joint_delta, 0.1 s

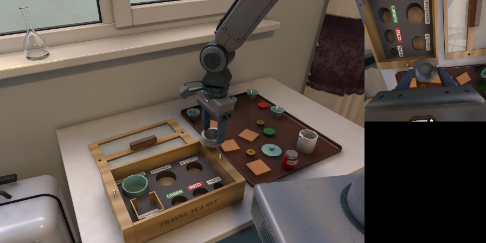R joints -15 32 25 120 -25 32 -52, 409 250 125, 0 0 -100, 94 33 0, 65. Torso joints 532. Base. Camera -236 413 594, 83 -10 -55, -12 -99 -1

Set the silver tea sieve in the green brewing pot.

R430508504471507521561492 B500500500
